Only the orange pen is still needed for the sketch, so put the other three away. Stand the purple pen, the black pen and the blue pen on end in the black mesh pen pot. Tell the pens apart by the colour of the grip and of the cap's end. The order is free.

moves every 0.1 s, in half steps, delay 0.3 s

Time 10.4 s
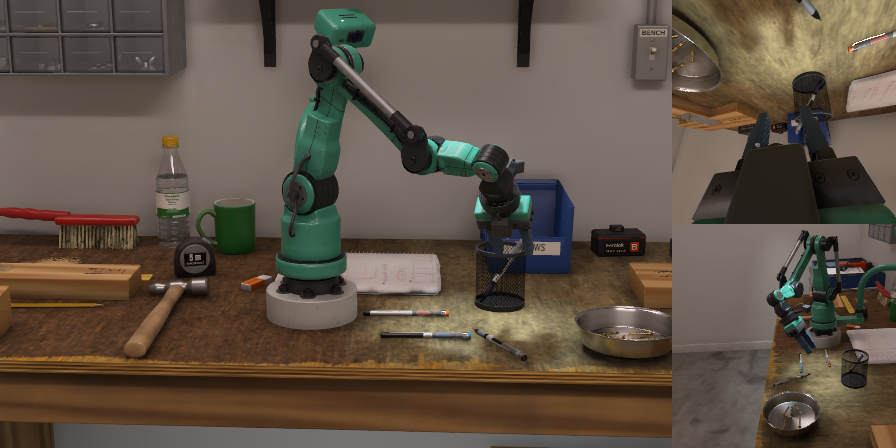C514 R562613646522582552404509526035

R497536439487454506500
R497538450488460504500
R496540464490466503500
R496540477490470503500
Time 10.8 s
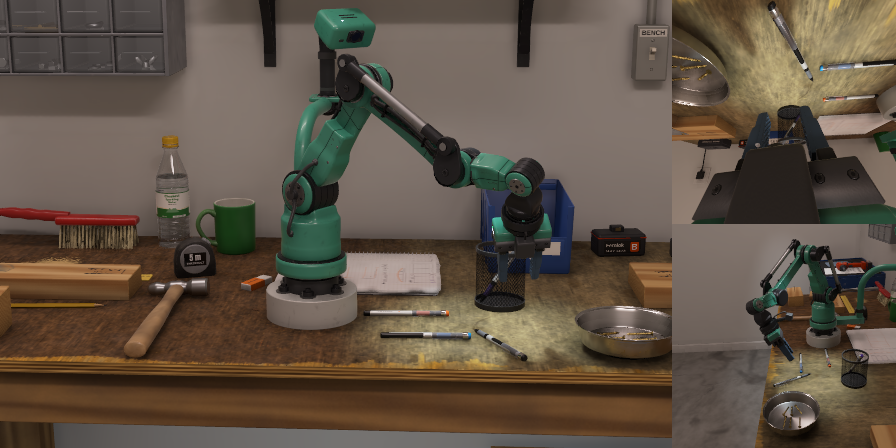C514 R561619631500588548401505489035

R496536488492476504500
R498526495495482502500
R498514499497490501500
hold
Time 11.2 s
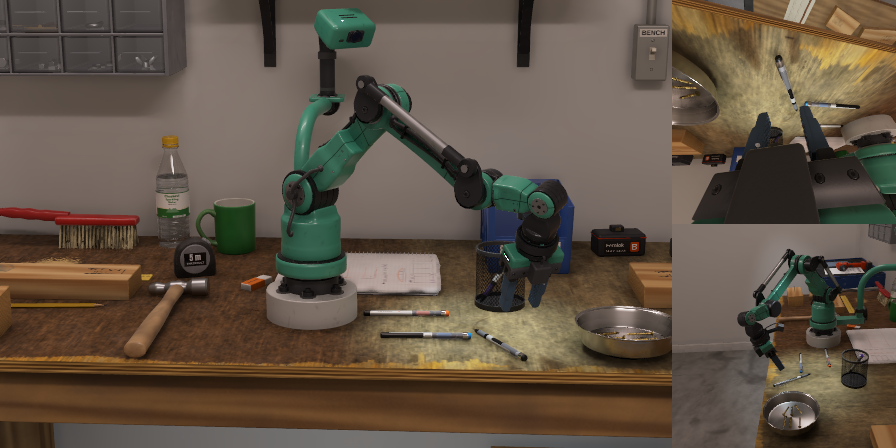C514 R560627625487591540406502466035

hold
R500500500
R500502500
R499516504
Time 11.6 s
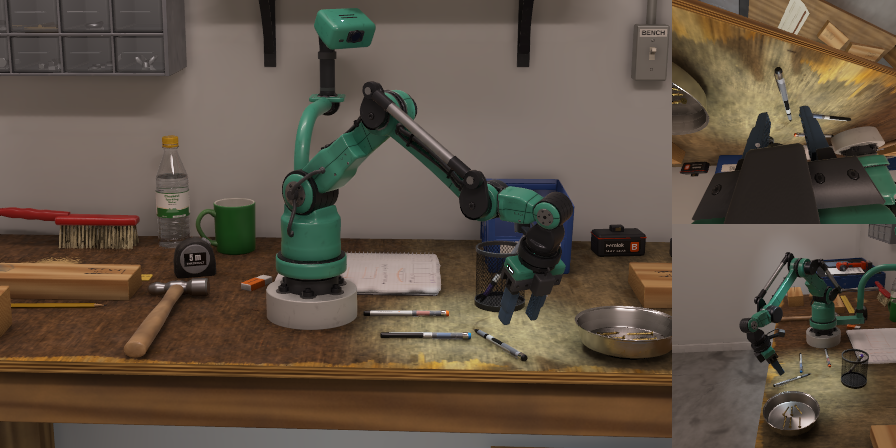C514 R560630624484591538408500460035

R495530507
R494540511
R496542511
R497538509
R498532506
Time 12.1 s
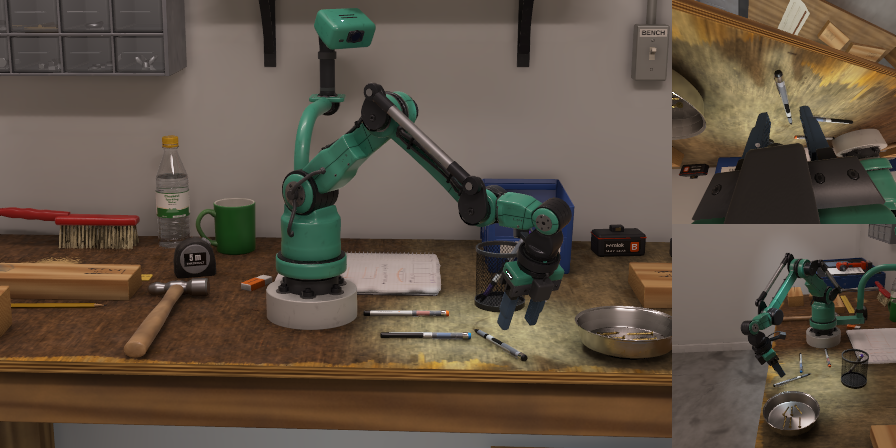C514 R559634625484591538408500460035

R499524504
R499518504
R499510502
hold
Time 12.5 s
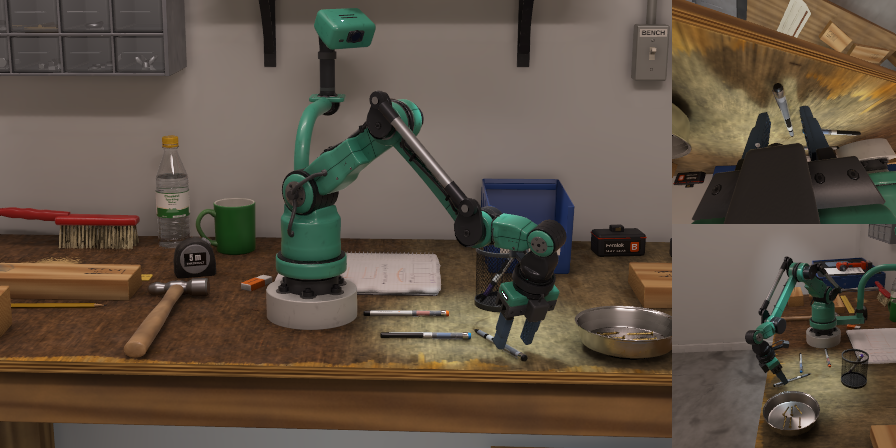C514 R559641627484591538408500460035

R500500500
hold
R500500500500500500466
hold
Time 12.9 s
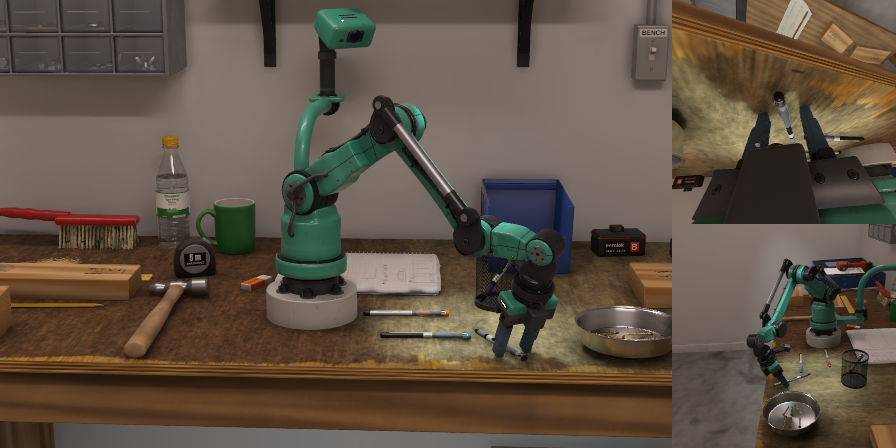C514 R559643627484591538408500460035

hold
hold
hold
hold
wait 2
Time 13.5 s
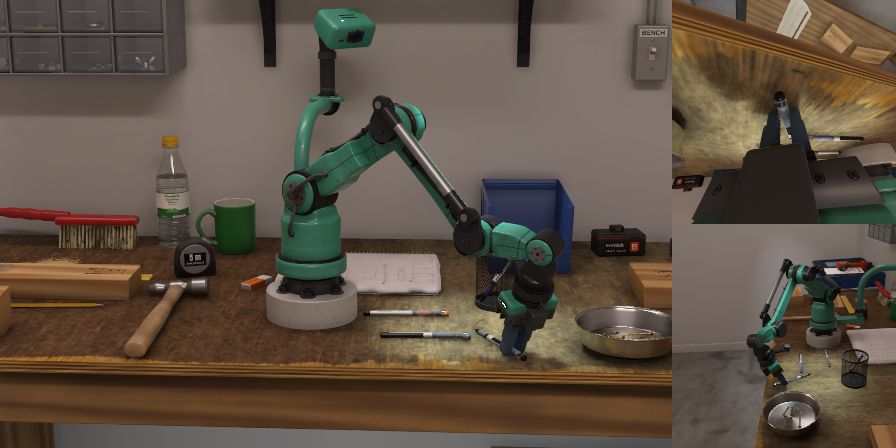C514 R559643627484591538408500460011

R500486500496494494500
R502472501493490489500
R503454503489484483500
R504444508489480479500
R505438515486476474500
R506438517486474474500
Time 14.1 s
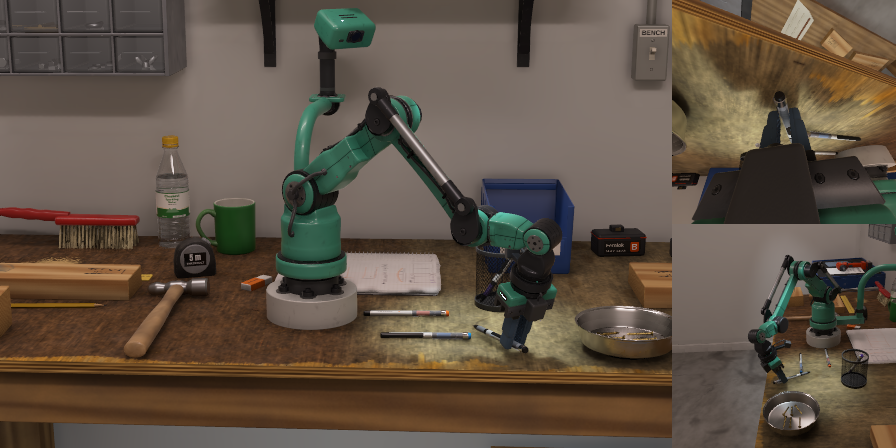C514 R559638628488594533411504455011

R507436522485474471500
R508438526486474474500
R508438531486474474500
R509438533487474472500
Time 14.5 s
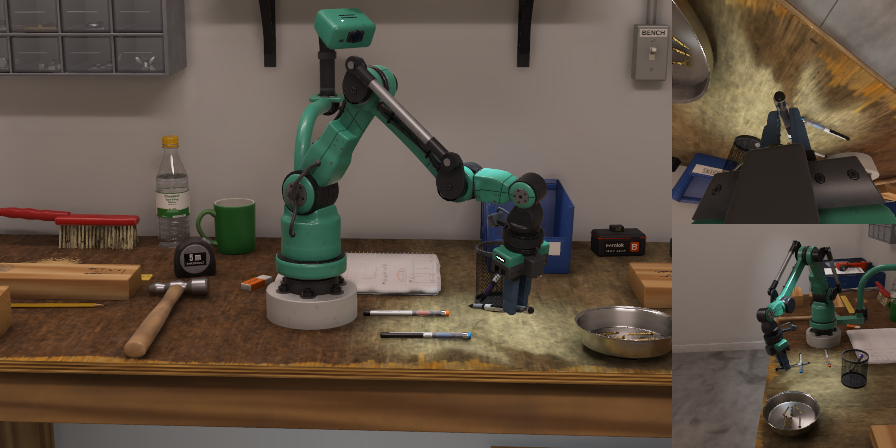C514 R560624631503598521424516437011

R509442535487476472500
R508444537484476473500
R509446539484474473500
R510444542487474472500
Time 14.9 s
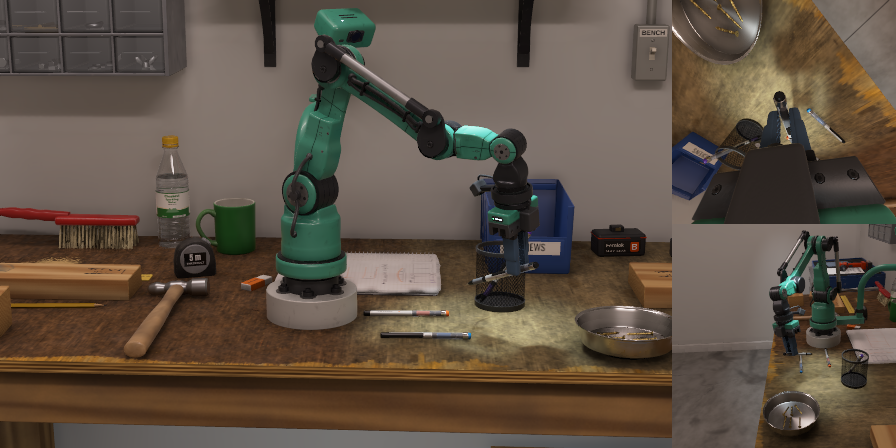C514 R562612637517598513438521424011

R510446544486474474500
R510448548486474474500
R511450551487474472500
R511454553487476472500
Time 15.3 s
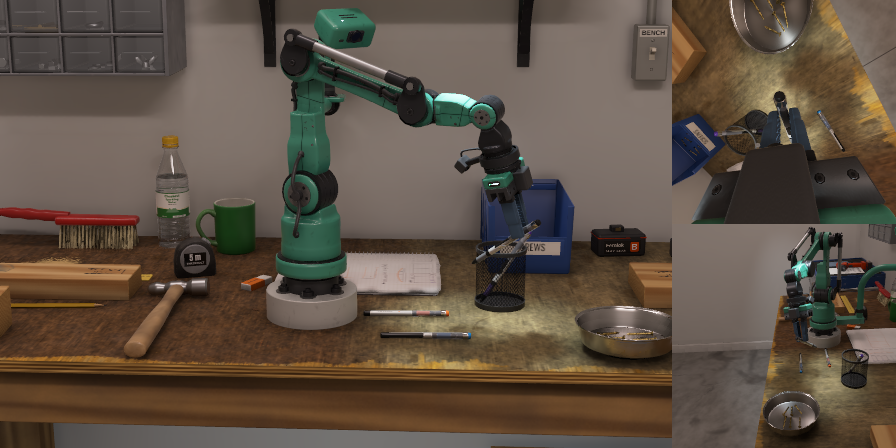C514 R564601646533594508457522412011

R510456555485474471500
R511460557486474474500
R512464562486474474500
R510470565486474474500
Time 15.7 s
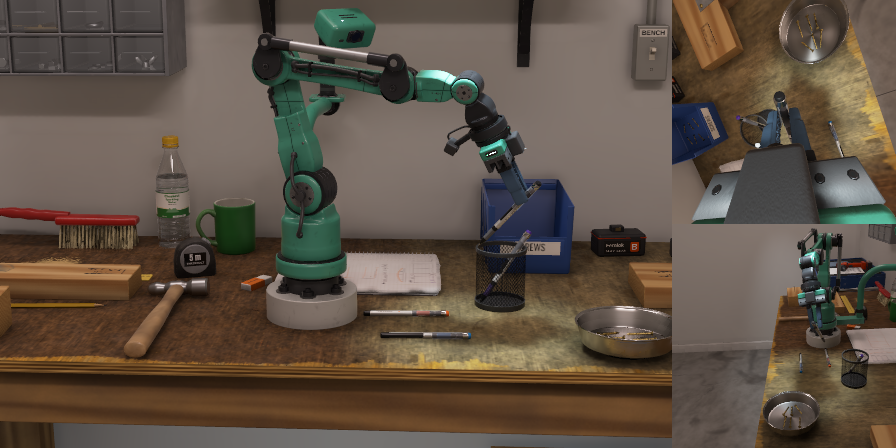C514 R566591656550587505478519404011

R510480565486476474500
R511488564486476474500
R509500558487478476500
R507508550490480479500
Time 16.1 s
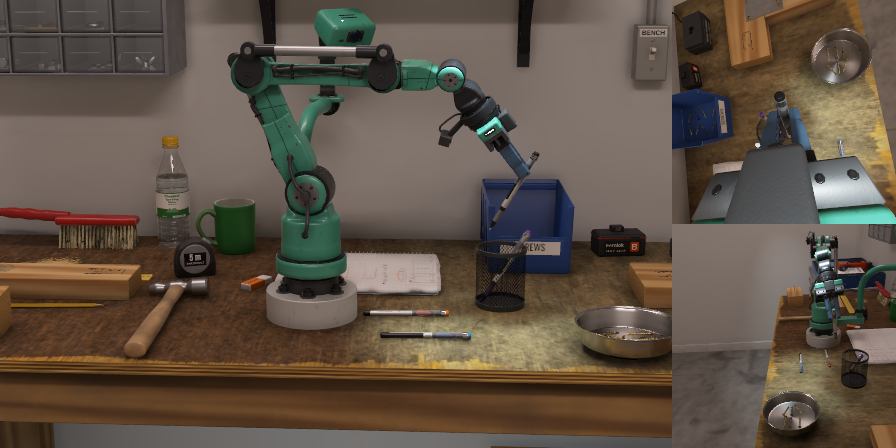C514 R569585669564577507498510401011

R506514536493486485500
R504514525495490490500
R502508513496494494500
R501502504499498497500
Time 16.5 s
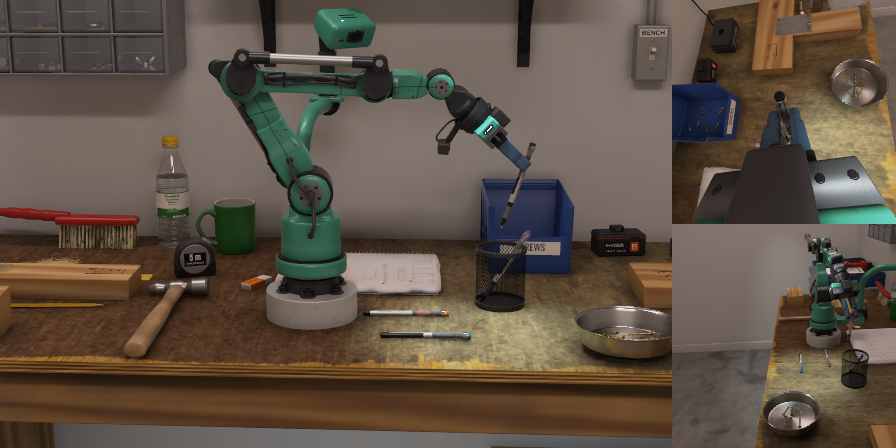C514 R570587680574567511514501401011

hold
hold
R498516499
R496534499
R496552499
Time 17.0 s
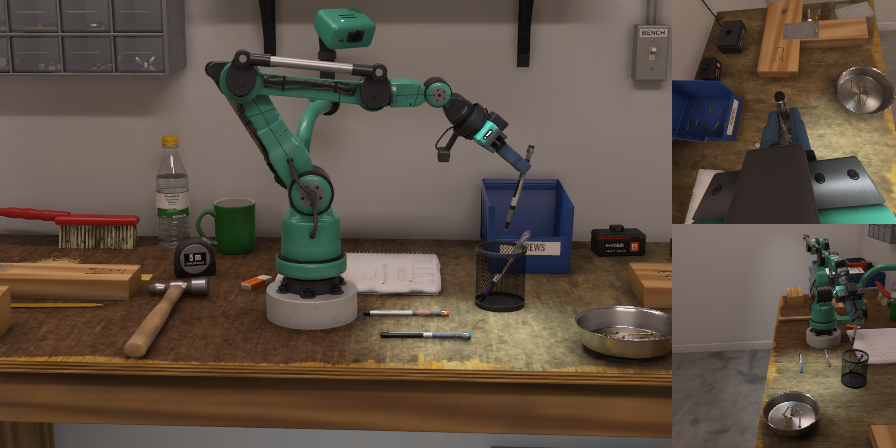C514 R571587681575565512515500401011

R494562498
R494570500
R494570500
R494566500
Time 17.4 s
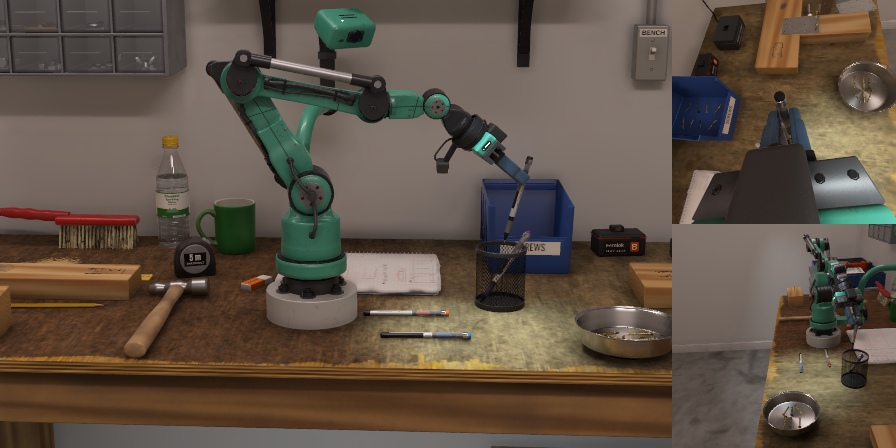C514 R570595681575565512515500401011

R494560498
R494548498
R496540499
R498530499
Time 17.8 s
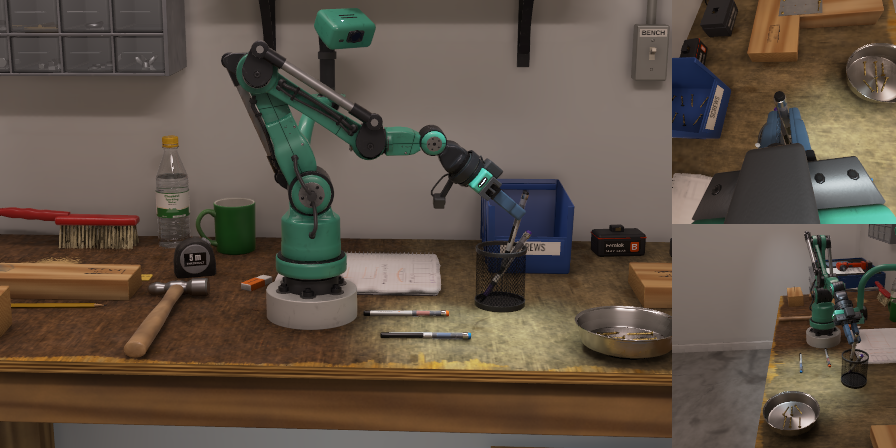C514 R569610681575565512515500401011

R498522499
hold
hold
hold
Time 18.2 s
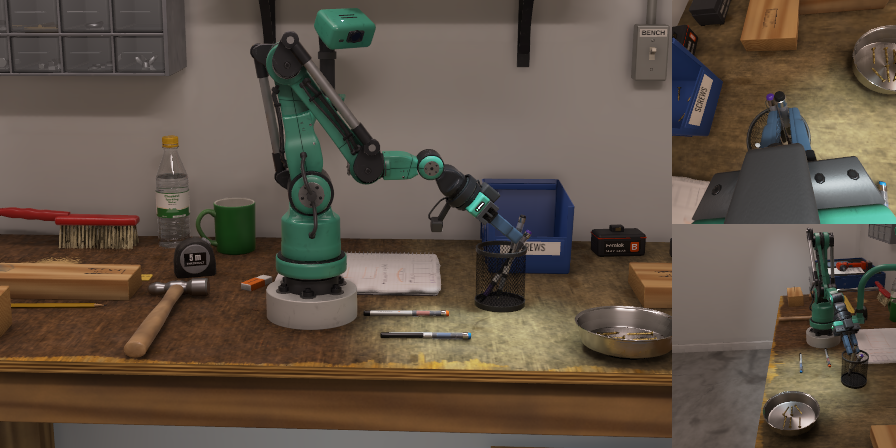C514 R568616681575565512515500401011

R500500500500500500523
hold
hold
hold
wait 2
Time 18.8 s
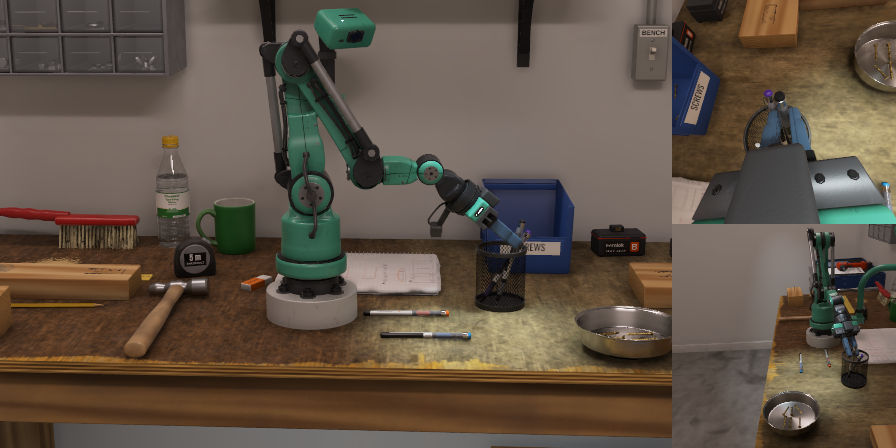C514 R568617681575565512515500401011

hold
hold
hold
hold
R494494498500500506500
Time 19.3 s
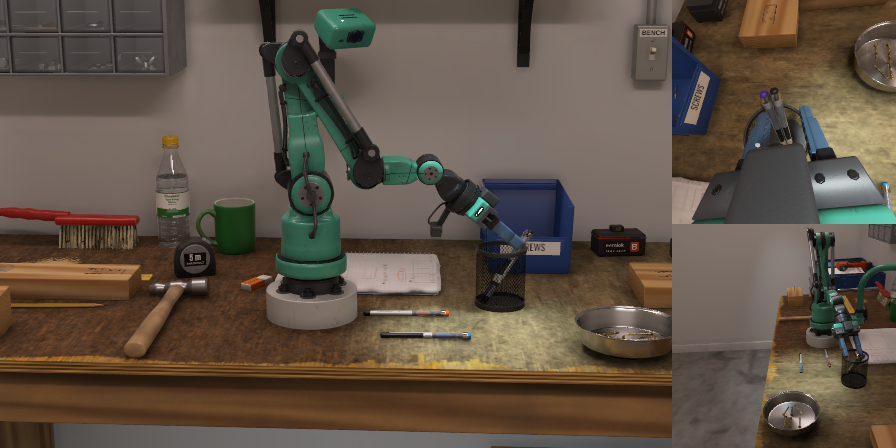C514 R568617681575565512515500401034

R488486493499502515500
R482480481498504523500
R475478470498506529500
R472482460498506533500
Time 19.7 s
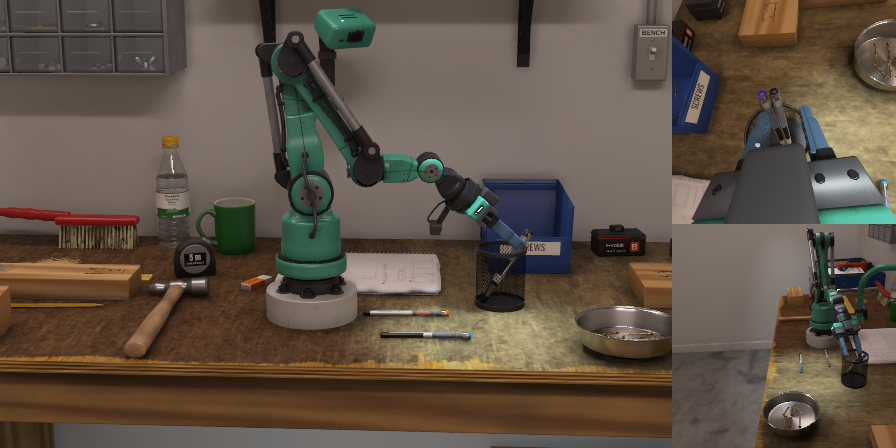C514 R567616680572569511515500401034

R470488455498506535500
R472494449499506538500
R470500447499506538500
R472504447497506537500
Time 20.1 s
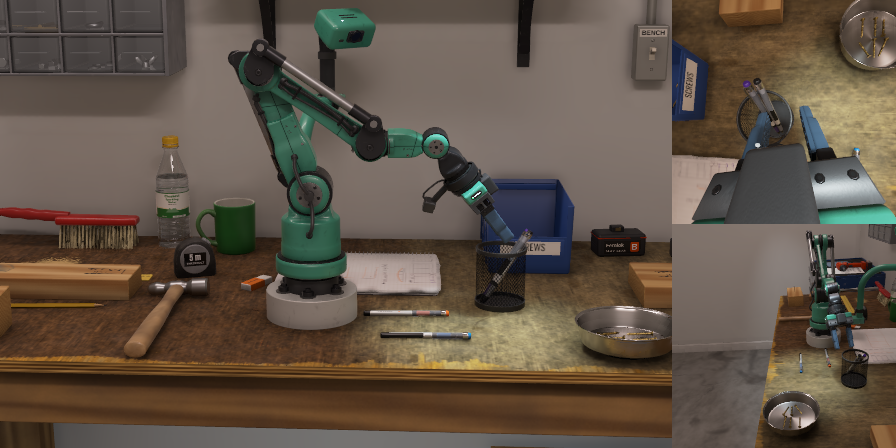C514 R561612673555583508511502401034

R472508449497506537500
R472510449497506537500
R472514449497506537500
R472520449497506537500
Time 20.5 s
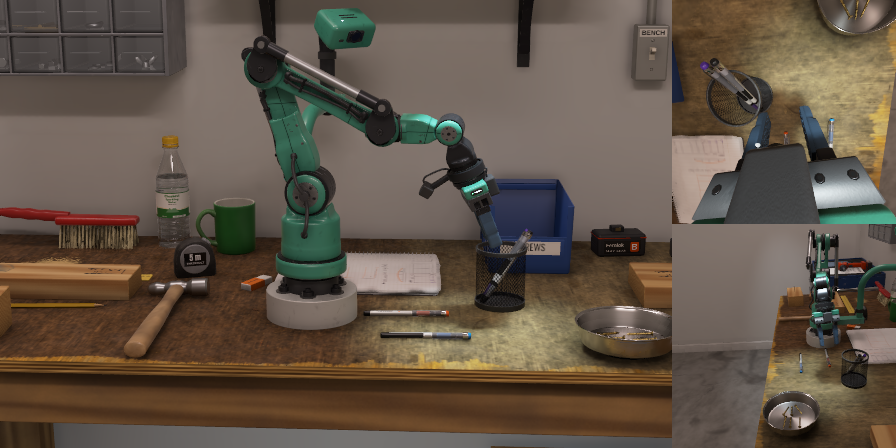C514 R555613662531595505506504400034

R473524452497508537500
R472528454497508537500
R475530459498506535500
R476536466498506535500
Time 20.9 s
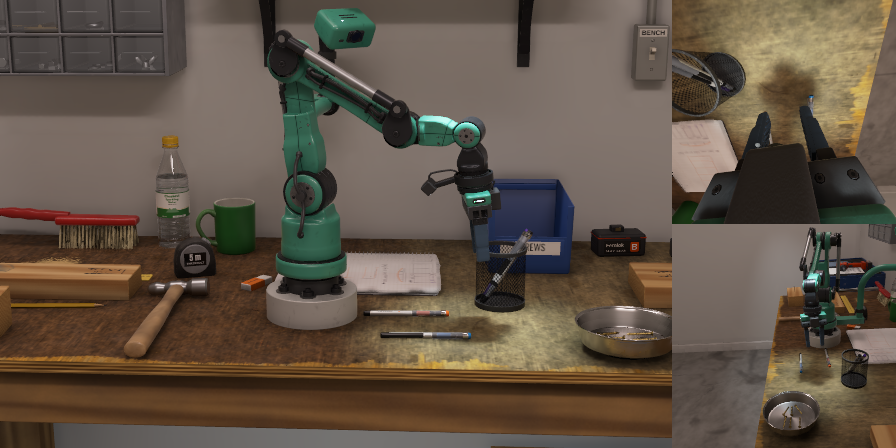C514 R549617652505600503500503400034

R479538471498506533500
R482536481499504532500
R485532488499504525500
R489526494499504521500
